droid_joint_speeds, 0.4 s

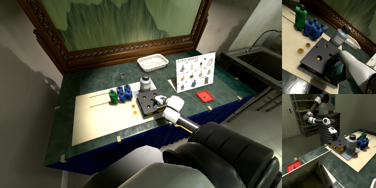R joints -27 42 123 14 -53 43, 358 -362 111, 8 7 -99, 97 -22 7, 10, tips 16 35 123, 23 61 126, 6 59 124, -10 43 56, -22 42 51. Torso joints 396. Base. Head -32 49. Camera 62 -46 745, 55 -34 -76, -52 -85 0

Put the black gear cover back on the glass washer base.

[0.04, -0.11, -0.07, -0.02, 0.01, -0.10, 0.99, 0.000, 0.000, 0.000, 0.000, 0.000, 0.000, 0.000, 0.000, 0.000, 0.000, 0.000, 0.000, 0.000, 0.000, 0.000, 0.000, 0.000, 0.000, 0.000, 0.00, 0.00]
